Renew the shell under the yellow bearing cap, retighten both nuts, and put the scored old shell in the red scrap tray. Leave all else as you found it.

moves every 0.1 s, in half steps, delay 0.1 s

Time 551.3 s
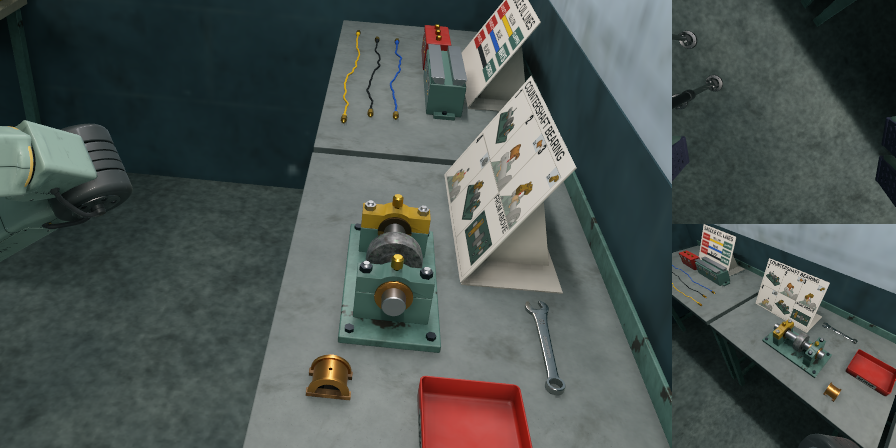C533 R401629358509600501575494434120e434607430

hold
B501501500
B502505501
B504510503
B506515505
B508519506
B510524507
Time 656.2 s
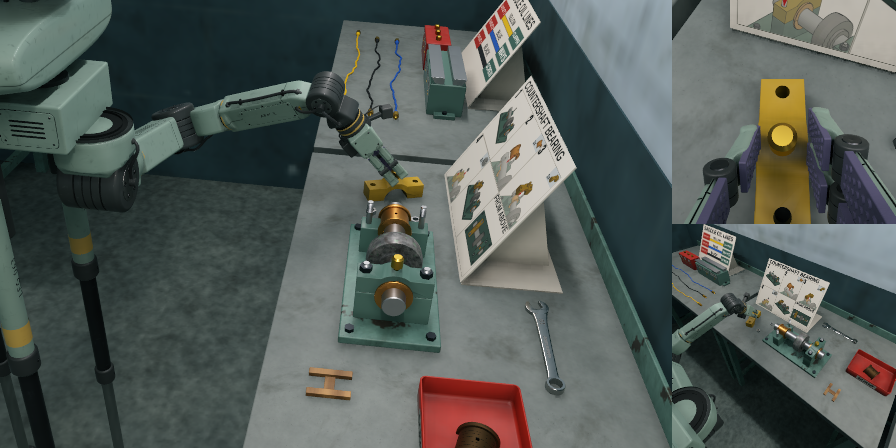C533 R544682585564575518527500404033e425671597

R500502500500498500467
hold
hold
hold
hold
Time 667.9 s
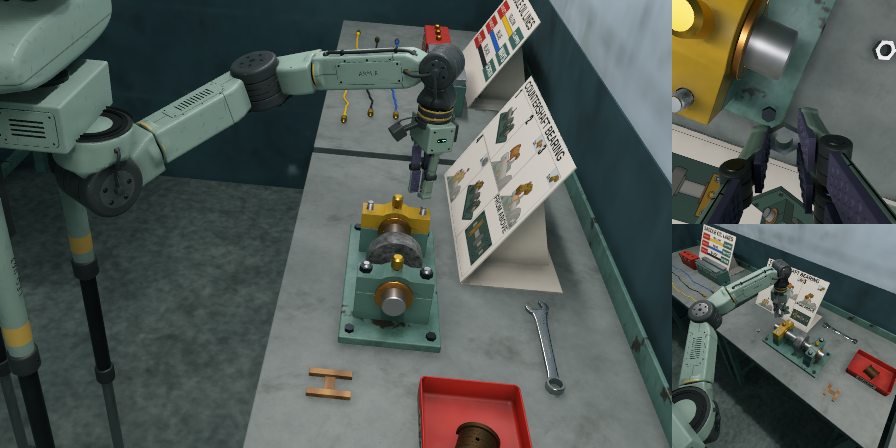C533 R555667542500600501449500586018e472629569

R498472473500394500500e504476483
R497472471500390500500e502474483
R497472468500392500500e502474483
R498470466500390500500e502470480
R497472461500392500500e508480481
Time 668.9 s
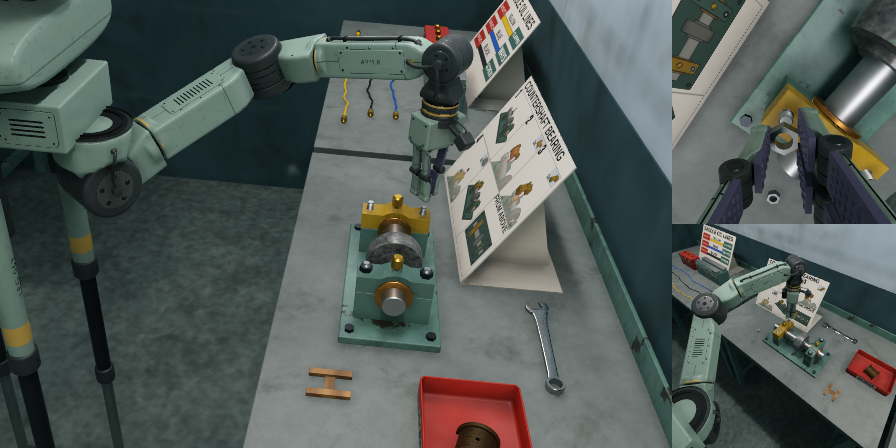C533 R554661526500600500423500437018e474620562

hold
R500504500
hold
hold
R500500500
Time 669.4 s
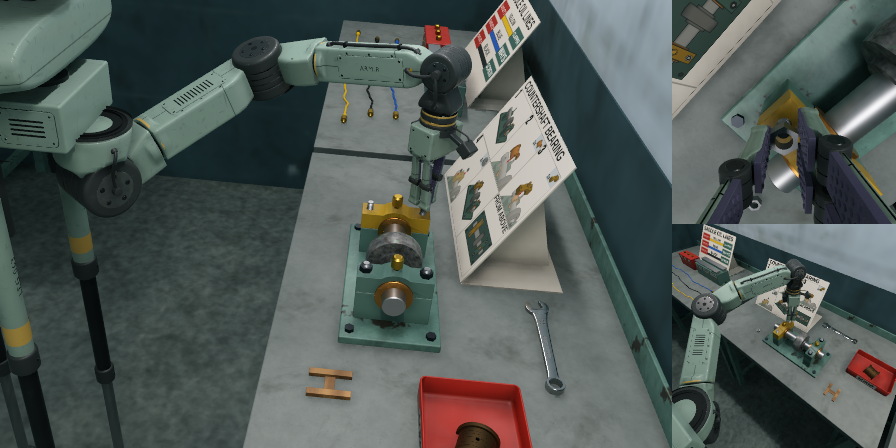C533 R554663526500600500427500432018e474621563

hold
R500508500
R500514500
R500518500500498500500
R500516500
R500512500
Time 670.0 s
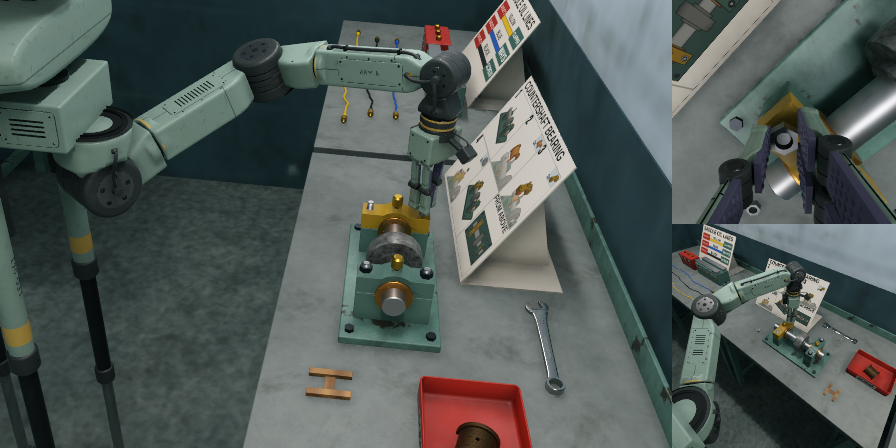C533 R554666526500600500427500431018e474622564

hold
hold
R500504500500550500500
R500502500500600500500e503514503
R500502500500626500500
R500502500500628500500e505516503
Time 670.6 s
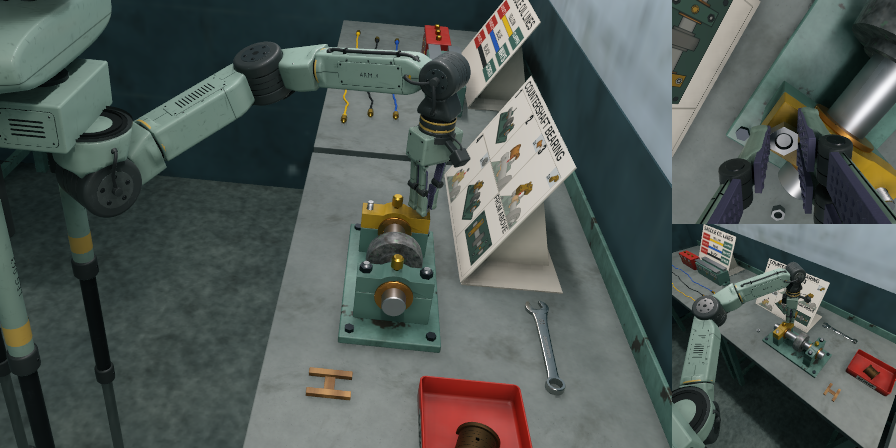C533 R554666526500600500405500469018e475625564

R500502500500628500500
R500502500500626500500e503512503
R500502500500626500500
R500502500500624500500
R500502500500626500500e504514502
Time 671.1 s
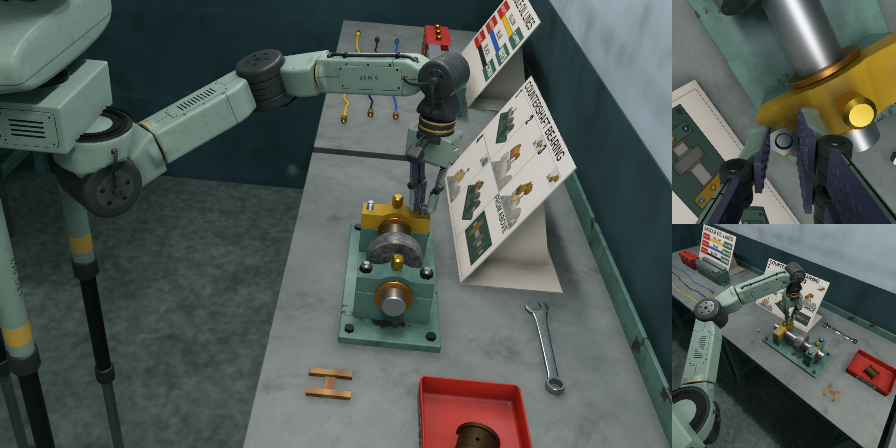C533 R554666526500600500432500573018e476629565

R500502500500622500500
R500502500500624500500e497492500
R500502500500626500500e497490500
R500502500500626500500
R500502500500624500500e503510500
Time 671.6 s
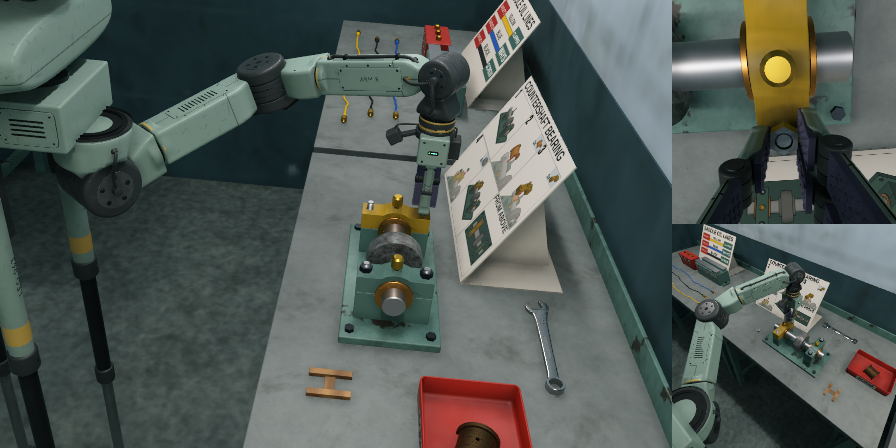C533 R554666526500600500534500594018e476630565

R500502500500626500500
R500502500500626500500e497492500
R500502500500626500500e496488501
R500502500500624500500
R500502500500626500500e503510500
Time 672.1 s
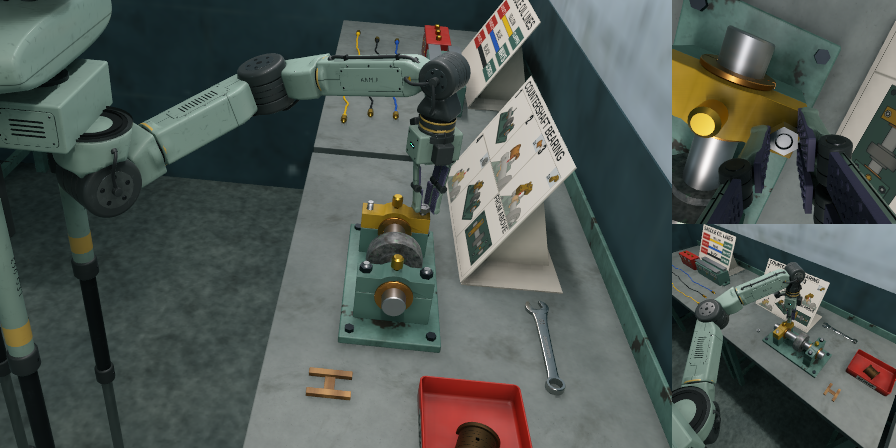C533 R554666526500600500599500511018e477630565

R500502500500626500500e500504500
R500502500500626500500e494488499
R500502500500626500500
R499502498500626500500e501506502
R499502498500616500500
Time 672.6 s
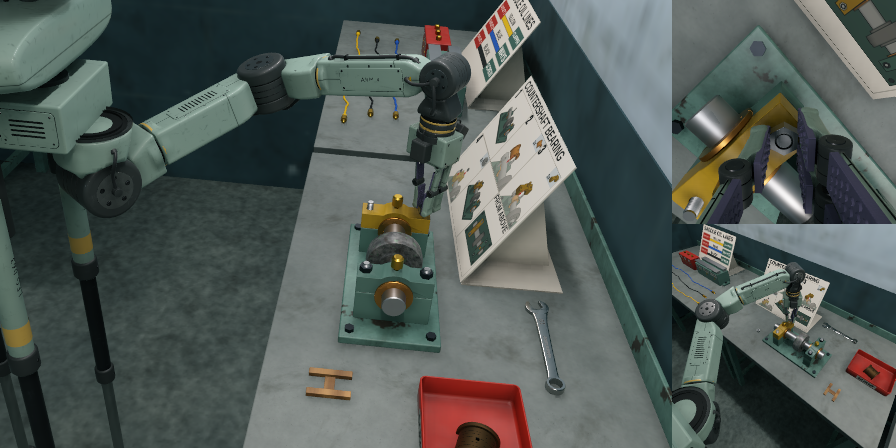C533 R554666526500600500553500415018e477630565

R499502498500578500500
hold
hold
hold
R500502500500494500515
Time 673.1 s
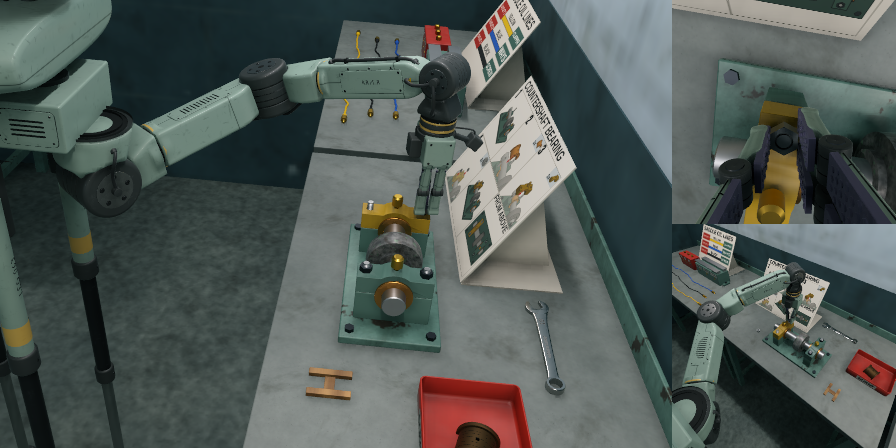C533 R554666526500600500510500401018e477631565

R500502500500482500509e496494501
R500502500500442500500
R500498500500404500500e494486499
R499498498500384500500
R500498500500380500500e493484501
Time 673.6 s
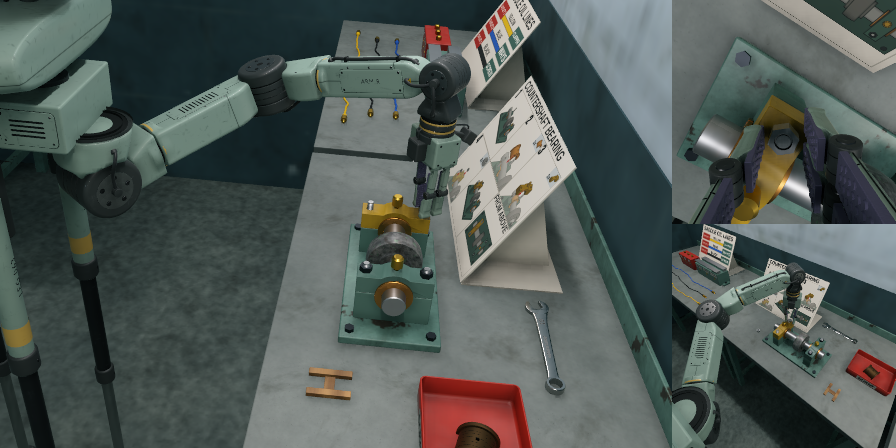C533 R554666526500600500564500424027e476629565

R500500500500380500500
R500500500500378500500e492480499
R500500500500378500500
R500498500500378500500e492482499
R500500500500380500500
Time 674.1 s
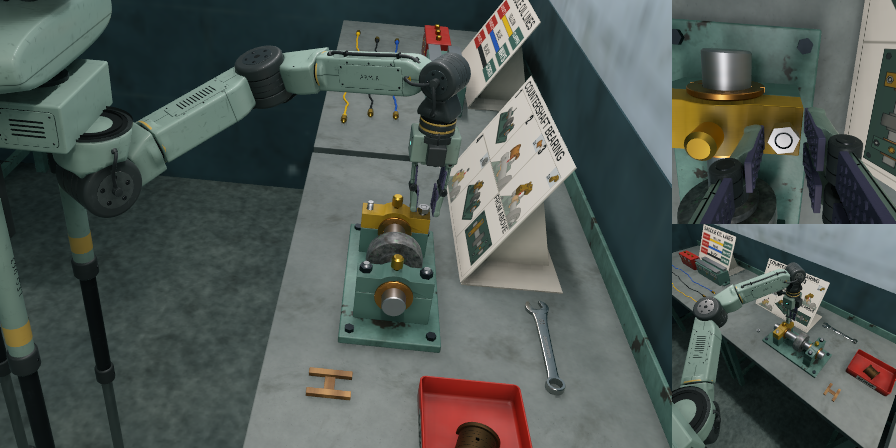C533 R554666526500600500598500521027e475625564

R500500500500380500500e493482498
R500500500500380500500
R498500501500380500500e492478496
R500500500500378500500
R500498500500380500500e492478494
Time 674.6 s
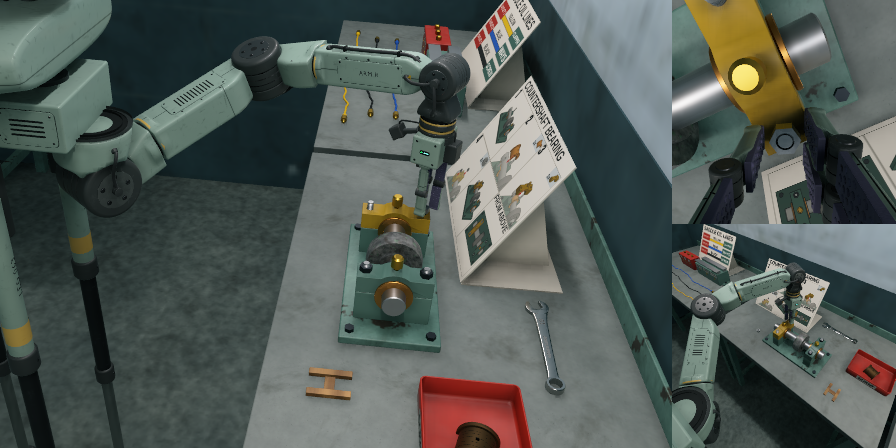C533 R554666526500600500528500596027e473620563

R500500500500380500500e497496500
R501500502500380500500
R500500500500380500500
R500500500500380500500e500500500
R499500498500378500500
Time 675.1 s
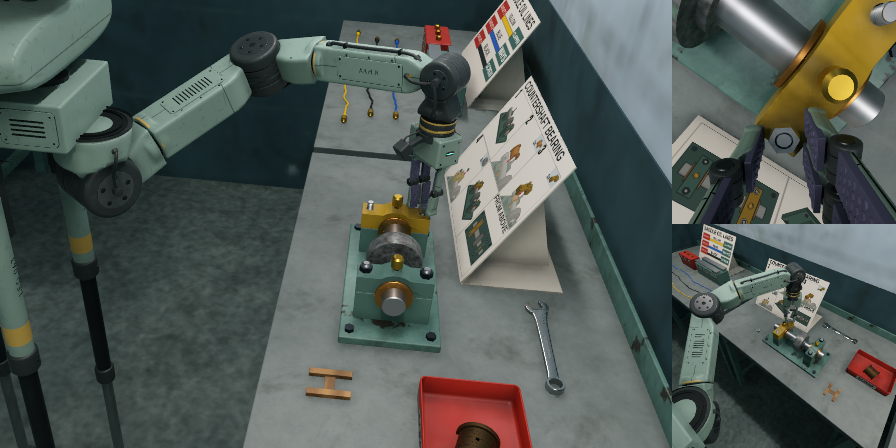C533 R554666526500600500429500571027e473619563

R500500500500378500500
R500500500500380500500e501502502
R500500500500378500500
R500502500500378500500
R500500500500386500500
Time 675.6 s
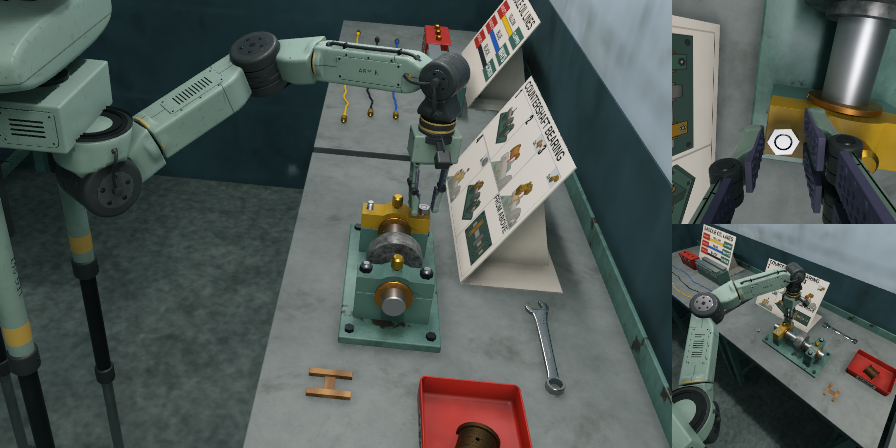C533 R554666526500600500404500471027e473618563

R500498500500426500500e495484494
R501498502500472500500
R500500500
hold
R500500500500502500482
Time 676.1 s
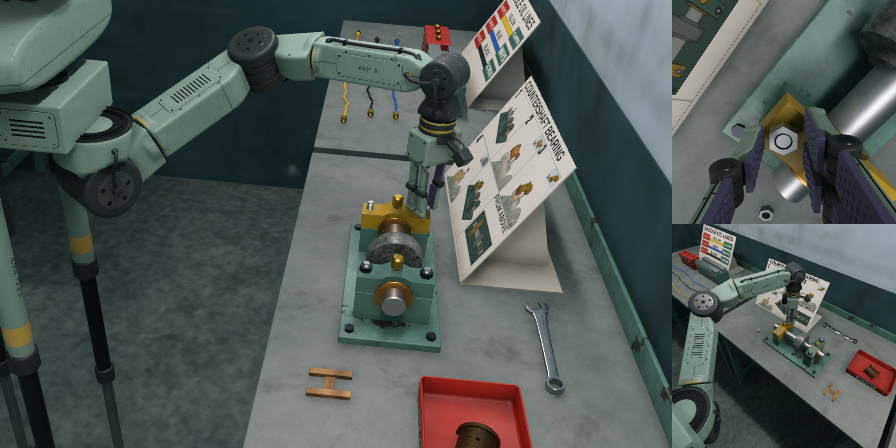C533 R554666526500600500419500441027e472616562

R500500500500504500500
R500500500500508500500
R500500500500516500500
R500500500500530500500
R499500498500564500500
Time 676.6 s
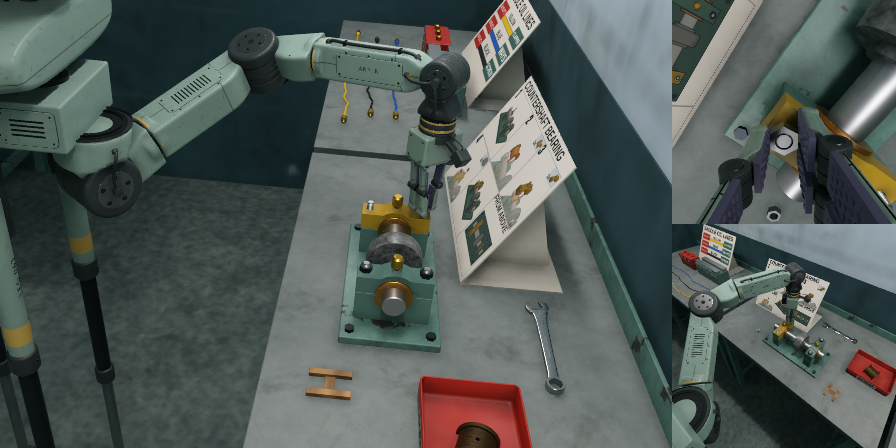C533 R554666526500600500413500451018e473617562

R499500498500598500500e504514505
R499500498500616500500
R498500501500620500500
R498500501500618500500e505520506
R498500501500618500500
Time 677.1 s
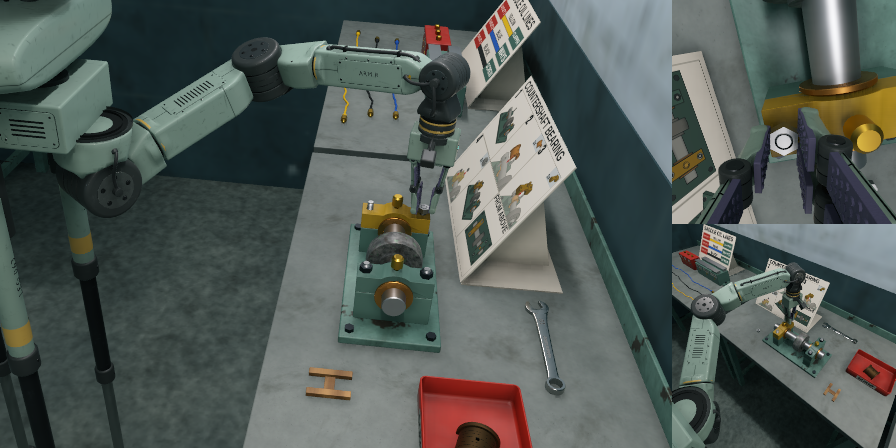C533 R554666526500600500411500545018e474623564

R500500500500620500500e507516502
R500500500500620500500
R500500500500622500500e503514503
R498500501500620500500
R498500501500620500500e503514503
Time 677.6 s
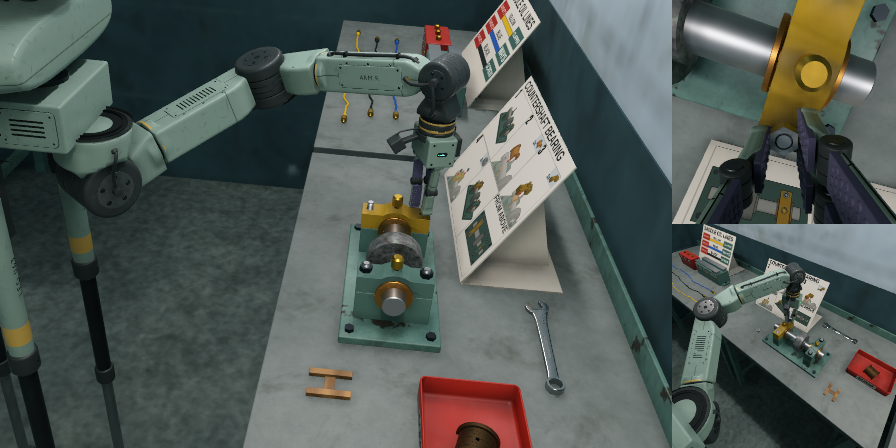C533 R554666526500600500496500600018e475627565

R500500500500620500500
R500500500500618500500e506514501
R500500500500620500500
R500500500500618500500e503510500
R500500500500620500500e500500500
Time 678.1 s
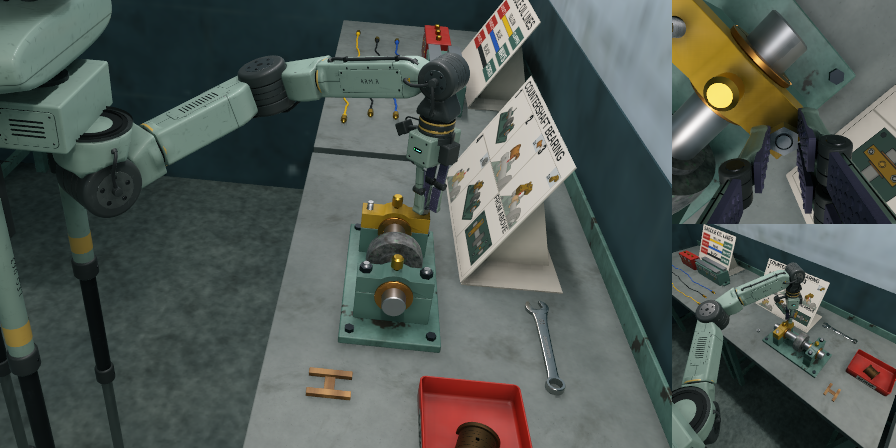C533 R554666526500600500586500551018e477631565

R500500500500620500500e494486499
R500500500500618500500
R500500500500618500500e500502500
R500500500500622500500
R500500500500620500500e500498500
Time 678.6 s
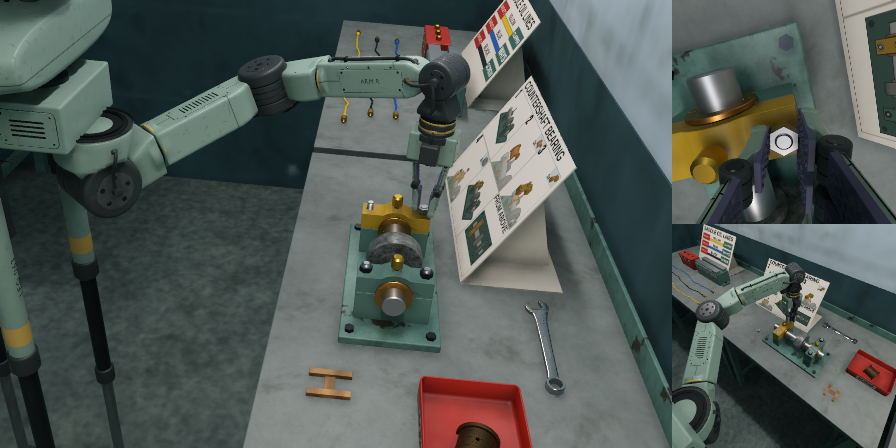C533 R554666526500600500586500448018e477630565

R500500500500620500500e499490498
R500500500500620500500e497492500
R500500500500612500500
R500500500500572500500
hold
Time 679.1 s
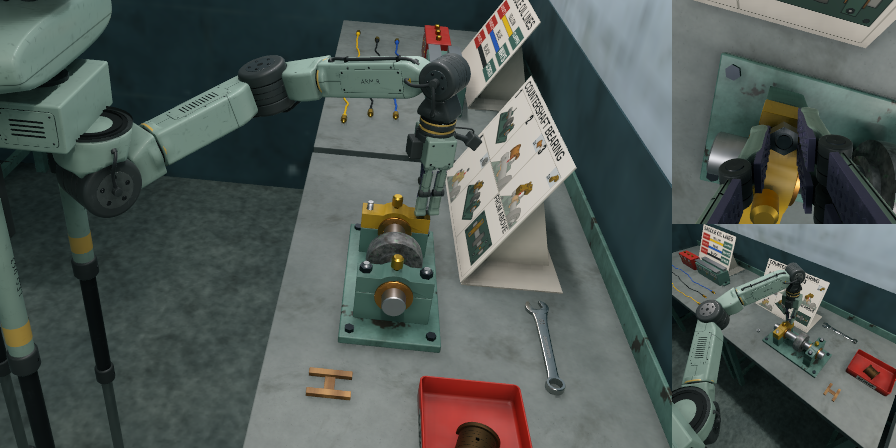C533 R554667526500600500509500400018e477631565

hold
R500500500500500500500
R500500500500500500515
R500500500500494500509
R500500500500482500500e497492500
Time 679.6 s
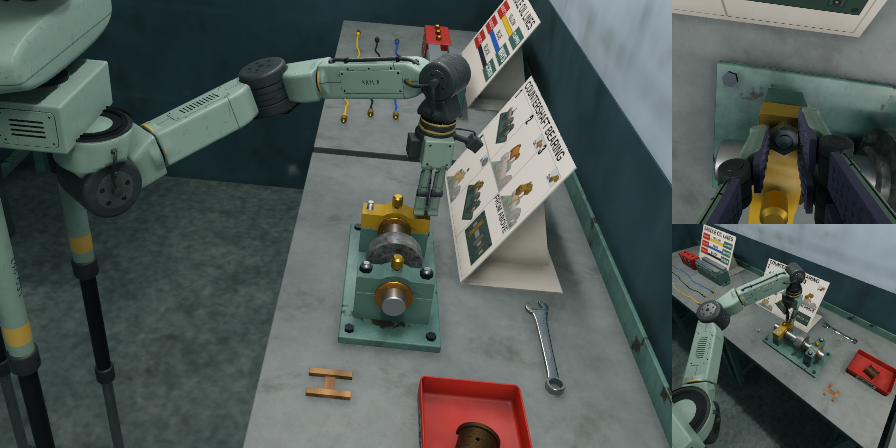C533 R554667526500600500508500400025e477631565

R500500500500444500500
R498500501500404500500e496488501
R499502498500384500500
R499500498500380500500e494484499
R500500500500378500500
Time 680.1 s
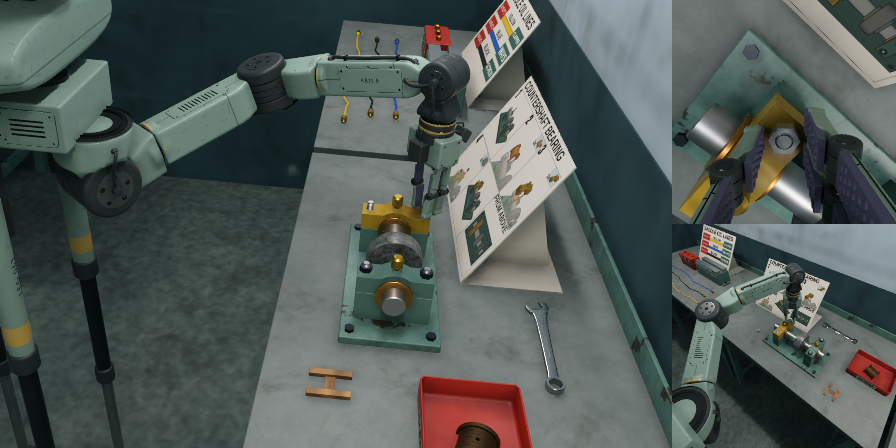C533 R554667526500600500577500436027e476628565

R498500501500382500500e493478498
R500500500500380500500
R500500500500378500500e493480498
R500500500500380500500
R500500500500380500500e492480496
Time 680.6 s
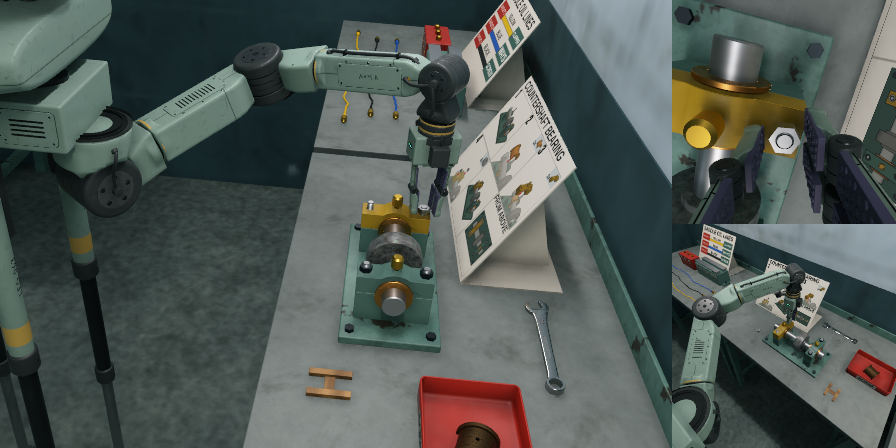C533 R554667526500600500593500537027e474623564

R500500500500378500500
R501498502500380500500e492476494
R500500500500380500500
R500500500500382500500e497496500
R500500500500380500500
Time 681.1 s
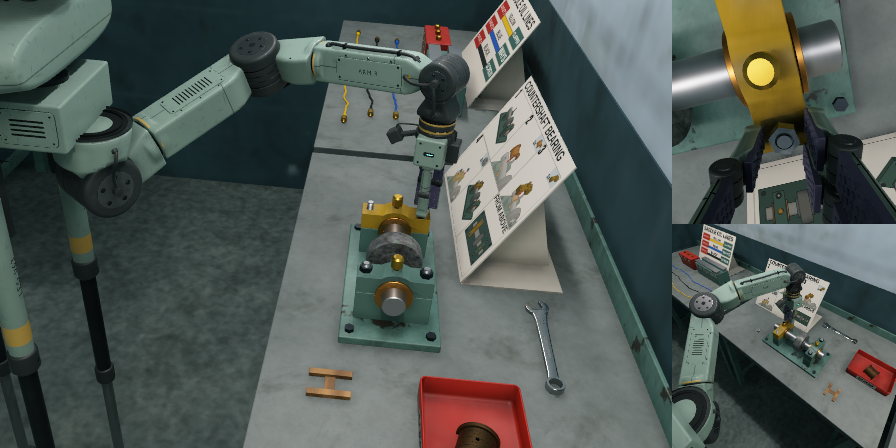C533 R554667526500600500511500599027e473619563

R500500500500378500500
R500500500500378500500e501504502
R500500500500380500500
R500500500500380500500
R500500500500378500500e498502501
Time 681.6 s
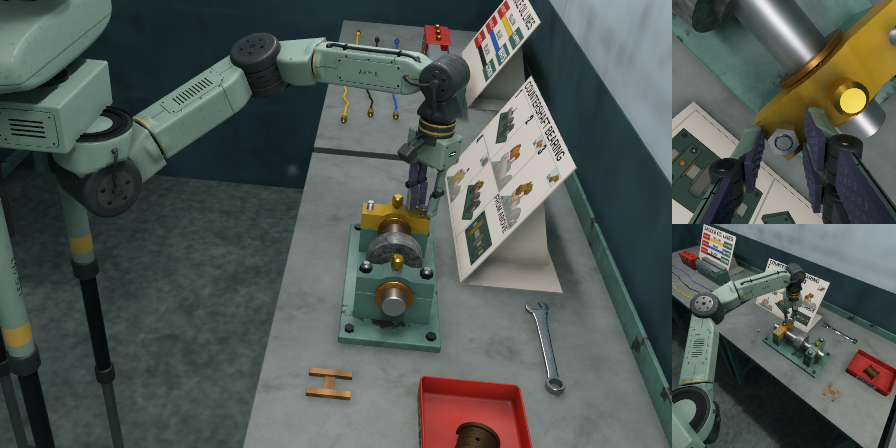C533 R554667526500600500418500557027e473619563

R500500500500378500500
R500500500500378500500
R500500500500378500500e498498501
R499500498500386500500
R500500500500428500500
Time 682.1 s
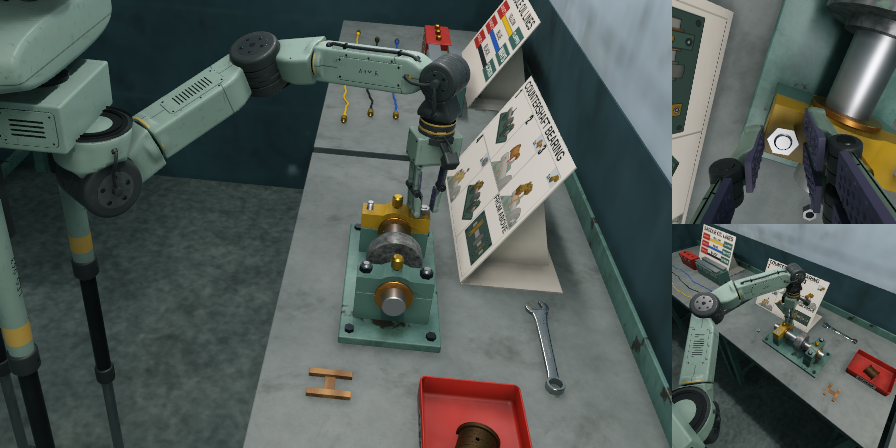C533 R554667526500600500411500455027e473619563

R500500500
R500500500500496500500
hold
R500500500500500500482
R500500500500502500500
R501500502500508500500
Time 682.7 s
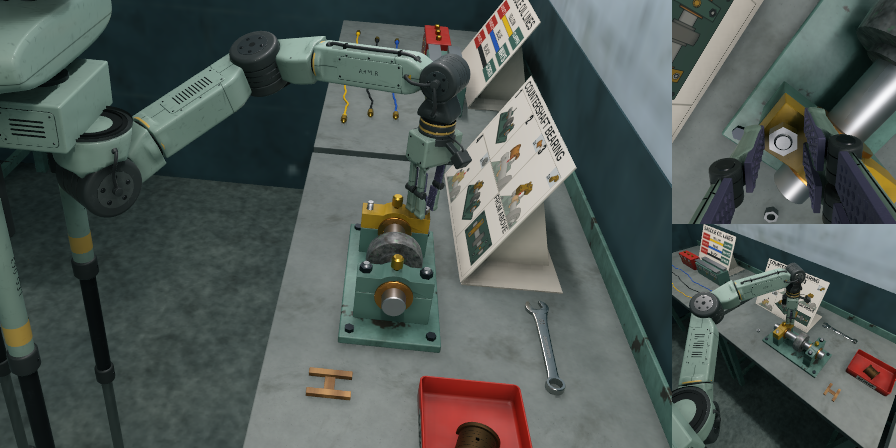C533 R554667526500600500417500444024e473619563

R501500502500516500500
R500500500500530500500
R500500500500564500500
R500500500500598500500e504516505
R500500500500616500500
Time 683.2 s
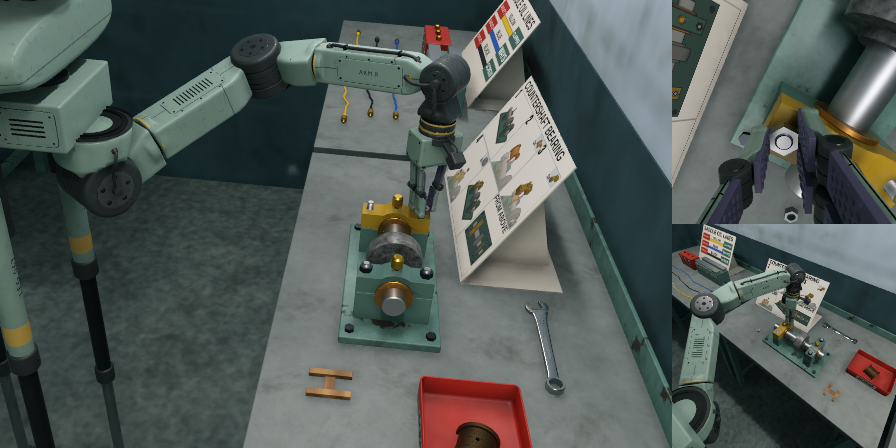C533 R554667526500600500403500475018e474621564

R500500500500620500500e504518505
R500500500500620500500
R500500500500618500500e503514503
R500500500500618500500
R498500501500620500500
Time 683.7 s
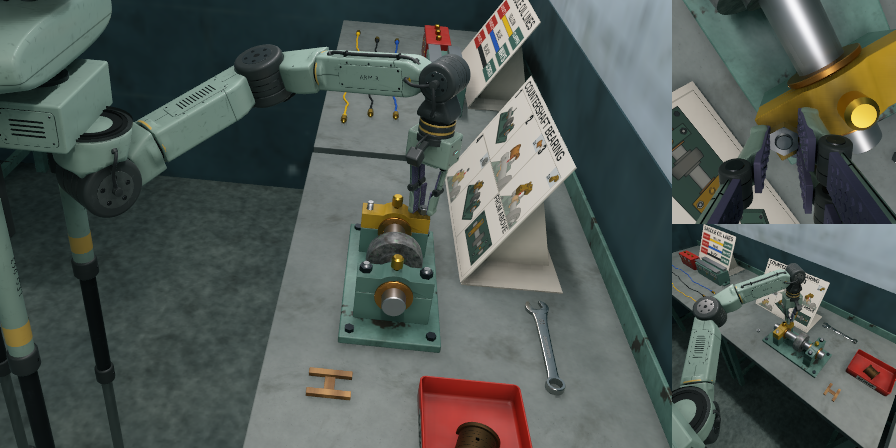C533 R554667526500600500431500573018e475626565

R498500501500618500500e504518505
R498500501500620500500e503510503
R500500500500618500500
R500500500500618500500e501510502
R498500501500620500500
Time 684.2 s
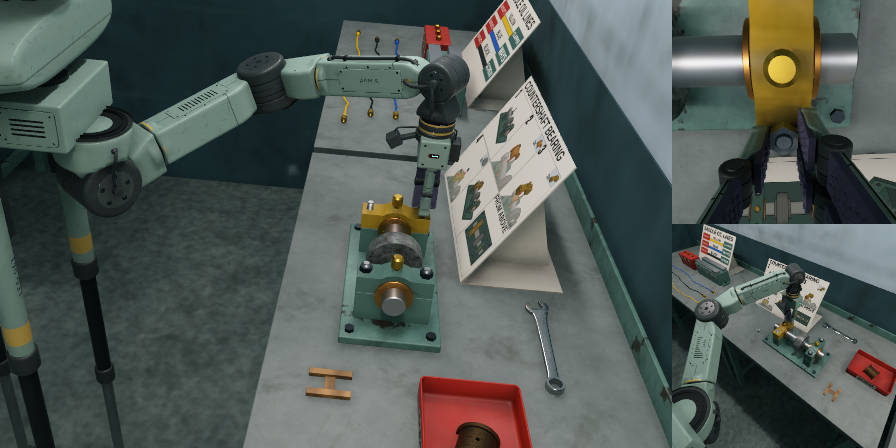C533 R554667526500600500530500595018e476630565

R498500501500618500500e501508502
R500500500500620500500e499492498
R500500500500620500500e499490498
R500500500500620500500
R500500503500620500500e501506502
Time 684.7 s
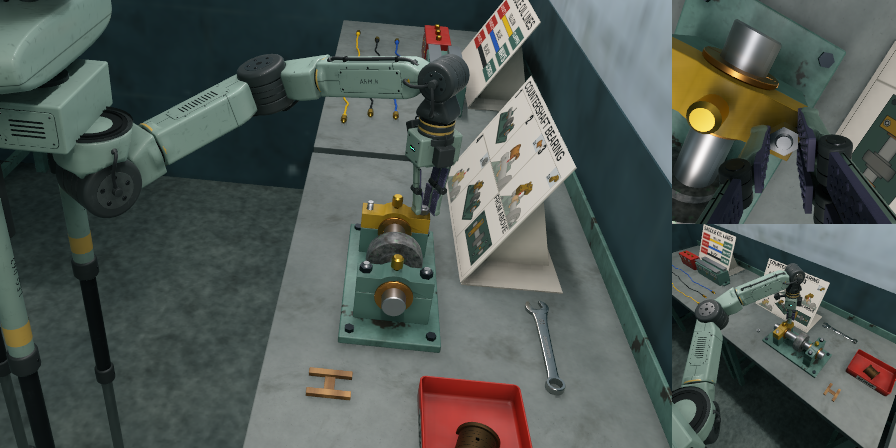C533 R554667526500600500598500520018e476630565

R500500500500618500500
R500500500500618500500e496486498
R500500500500620500500
R500500500500618500500e502500499
R500500500500618500500
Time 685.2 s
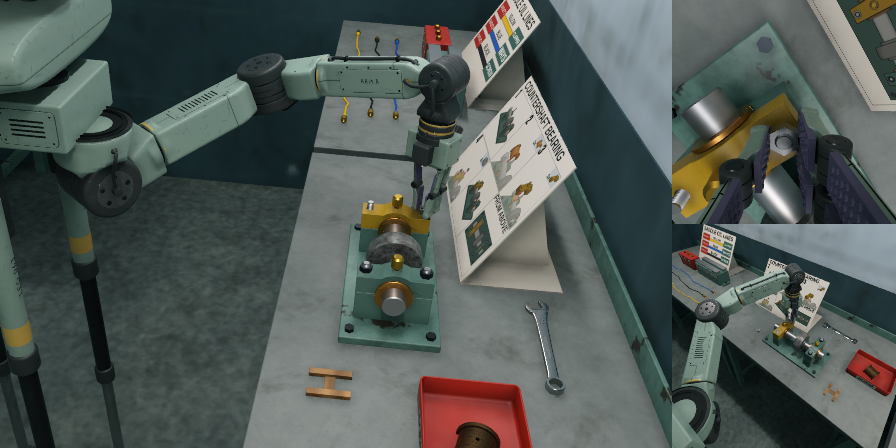C533 R554667526500600500565500424018e477630565

R500500500500612500500e504510499
R500500500500570500500
R500500500500530500500
hold
hold
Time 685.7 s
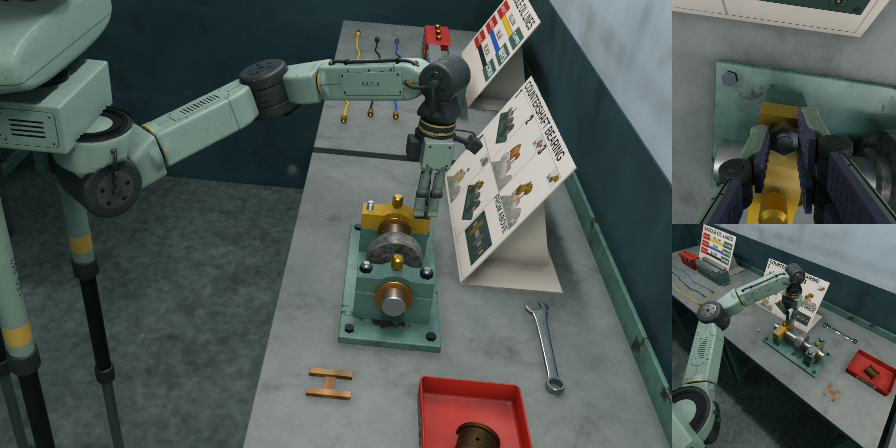C533 R554667526500600500507500400018e477632565

R500500500500494500514
R500500500500482500509
R500500500500444500500e496490501
R500498500500404500500
R498498501500382500500e493484501
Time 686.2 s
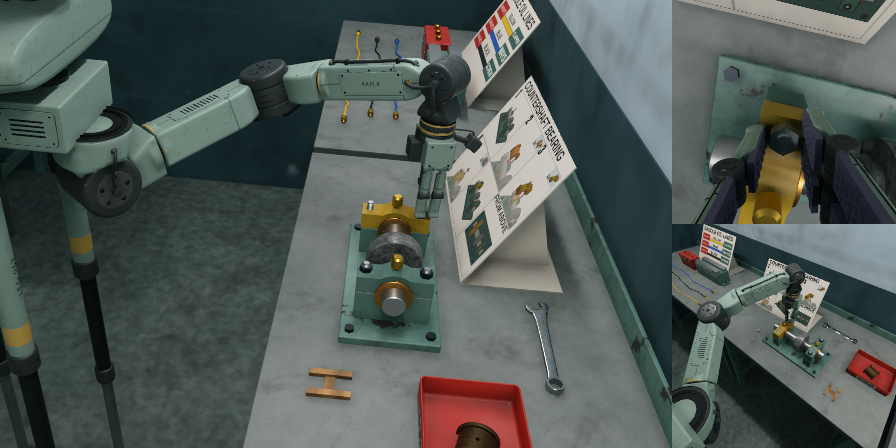C533 R554667526500600500533500406027e477630565

R500500500500380500500
R500500500500378500500e494484499
R500500500500380500500
R500500500500380500500e494482499
R500500500500378500500
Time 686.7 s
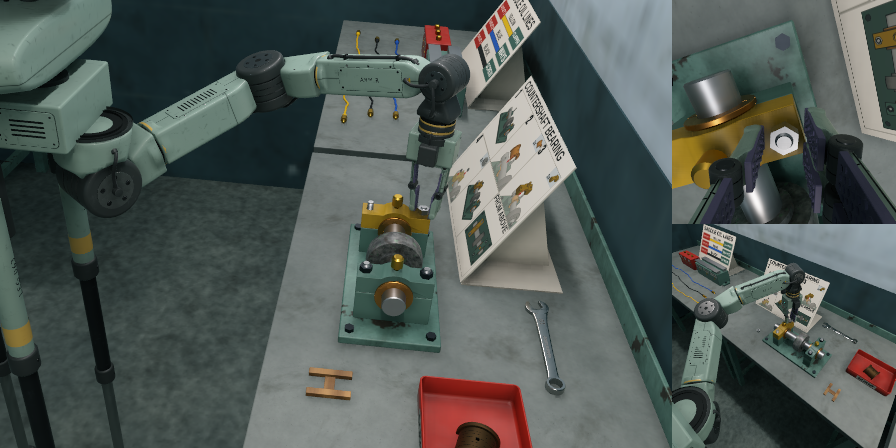C533 R554667526500600500599500485027e475627565

R500498500500380500500e495480497
R500500500500378500500
R501500502500378500500e493480495
R500500500500380500500
R500500500500378500500e493478495
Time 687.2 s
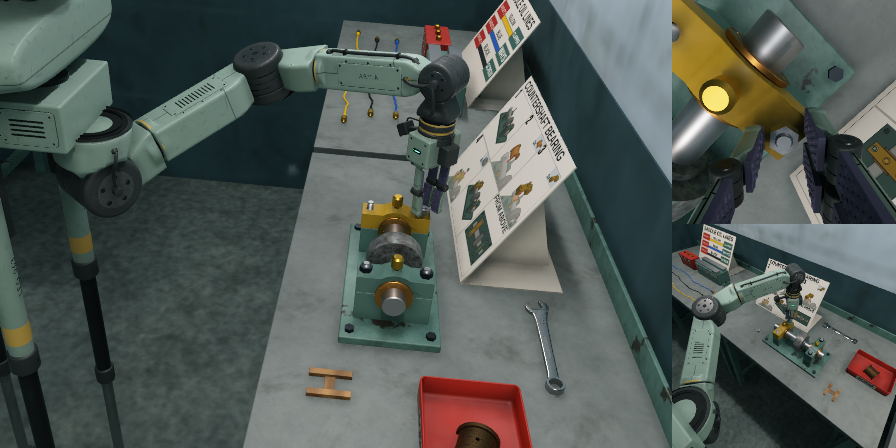C533 R554667526500600500561500579027e474622564

R500498500500378500500
R500500503500378500500
R500500500500378500500
R500500500500380500500
R500500500500378500500
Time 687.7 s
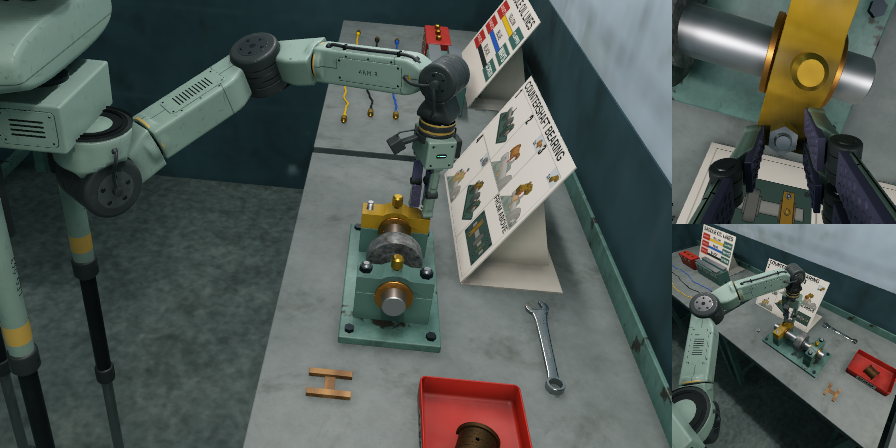C533 R554667526500600500458500591027e473619563

R500500500500380500500e498508504
R500500500500378500500
R500500500500378500500
R500500500500378500500e501504502
R499500498500380500500
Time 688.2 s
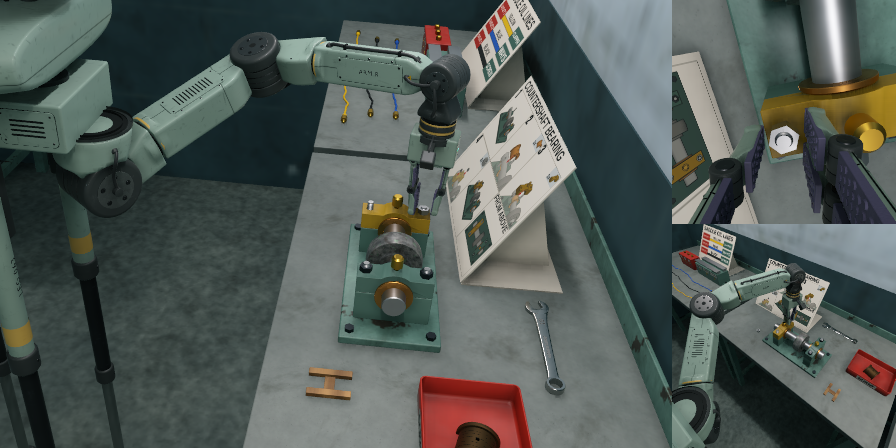C533 R554667526500600500400500505027e473619563

R500502500500390500500
R500500500500428500500e495486497
R500498500500470500500
hold
hold
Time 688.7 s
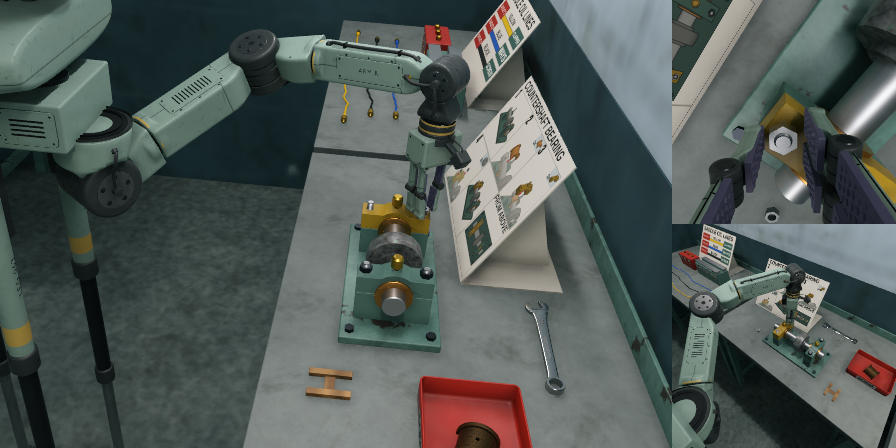C533 R554667526500600500417500444027e473618563

R500500500500502500482
R500500500500506500500
R500500500500516500500
R500500500500530500500
R500500500500564500500
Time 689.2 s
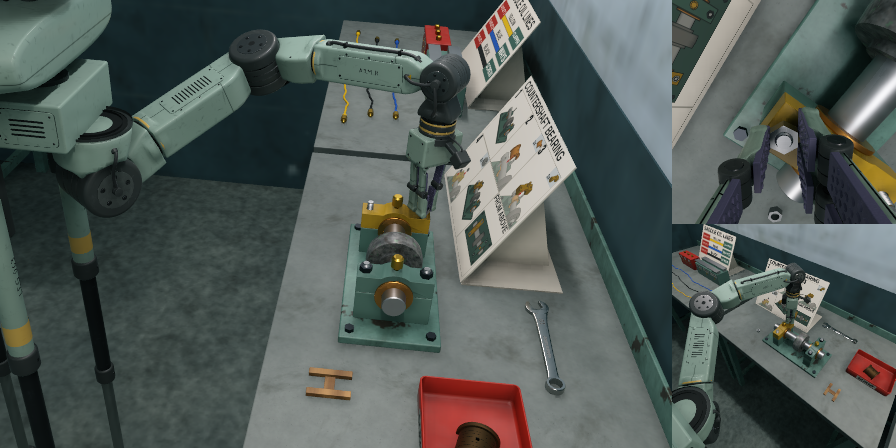C533 R554667526499600500413500451019e473619563

R500502500500598500500e502516506
R500502500500616500500
R500502500500618500500e504516505
R500502500500618500500
R500502500500620500500e504518505
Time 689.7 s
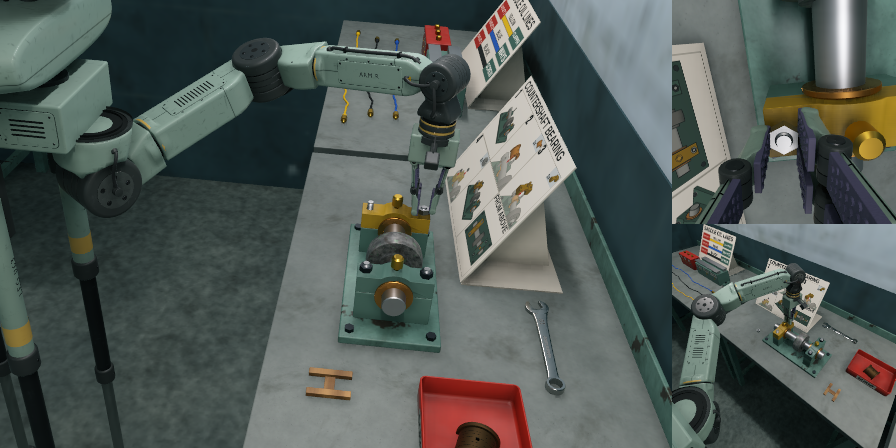C533 R554667526500600500408500538018e474623564

R500502500500618500500
R500502500500618500500e505516503
R500502500500620500500
R500502500500618500500e503512503
R500500500500620500500
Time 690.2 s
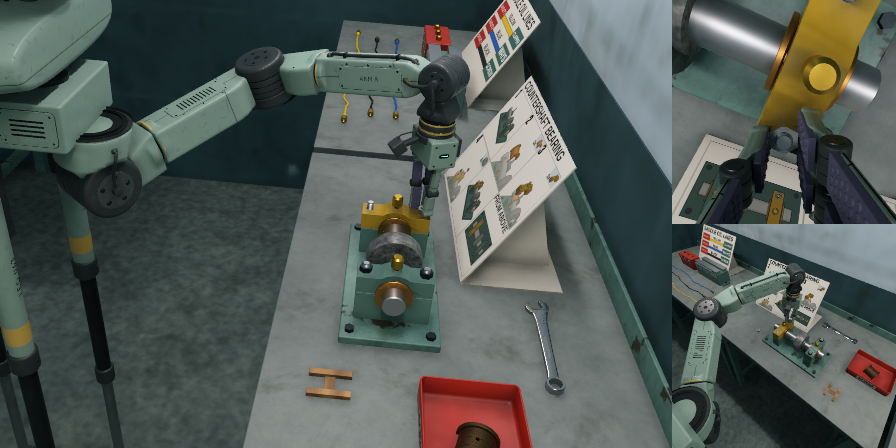C533 R554667526500600500488500599018e476628565

R500502500500618500500
R500502500500620500500e506514501
R500502500500620500500
R500502500500622500500e503506500
R500502500500620500500e497490500
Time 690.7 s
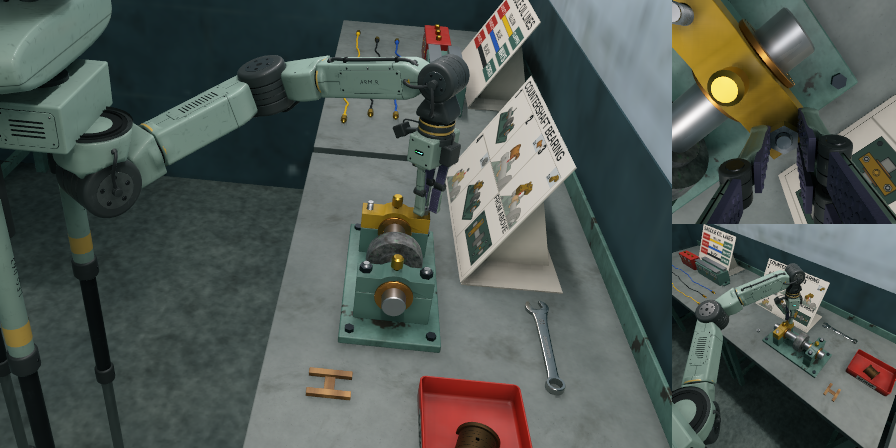C533 R554667526501600500581500559018e477631565

R500502500500620500500e499488498
R500502500500618500500
R500502500500620500500e503510500
R500502500500618500500
R500502500500618500500e499490498
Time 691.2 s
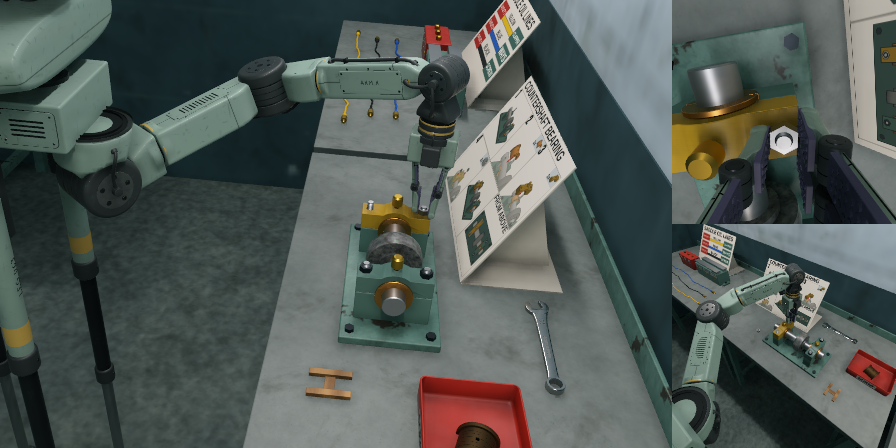C533 R554667526500600500590500457018e477631565

R500500500500618500500e494484499
R500502500500620500500
R500502500500610500500e503510500
R500502500500572500500
hold
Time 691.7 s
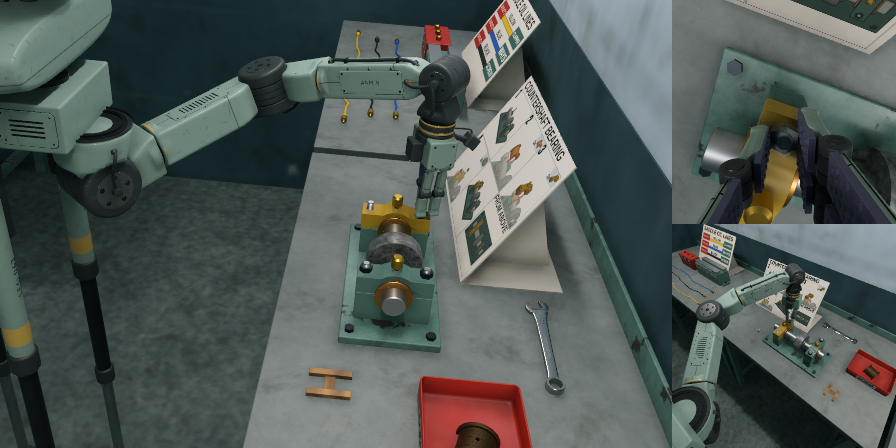C533 R554667526500600500512500401018e477631565

hold
hold
R500500500500494500514
R500500500500482500509
R501502502500444500500
